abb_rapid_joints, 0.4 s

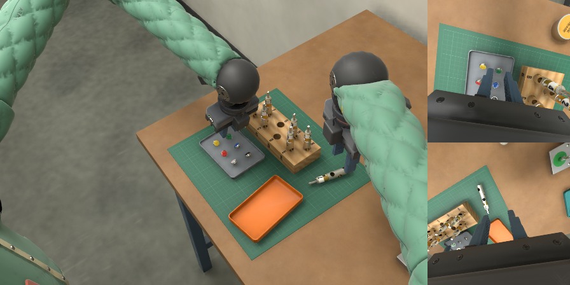R joints 110 31 -105 102 -74 82 -104, 759 -42 142, 0 0 -100, -14 -99 0, 36. L joints 112 46 -115 122 94 -91 -11, 636 218 47, -3 28 -96, 99 10 0, 23. Torso joints 501. Camera 365 -437 869, 21 60 -77, 89 -45 -11
T_ROB_R: MoveAbsJ [110.5,30.9,-104.6,101.9,-74.1,82.5,-104.2], vmax, fine, tool0;
T_ROB_R: g_MoveTo 36.1;
T_ROB_L: MoveAbsJ [111.5,45.7,-114.9,122.3,94.2,-90.7,-11.5], vmax, fine, tool0;
T_ROB_L: g_MoveTo 22.9;
Set_torso [500.5];

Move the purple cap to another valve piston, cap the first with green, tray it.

T_ROB_L: MoveAbsJ [111.6,43.9,-115.9,121.8,93.8,-93.0,-9.9], vmax, fine, tool0;
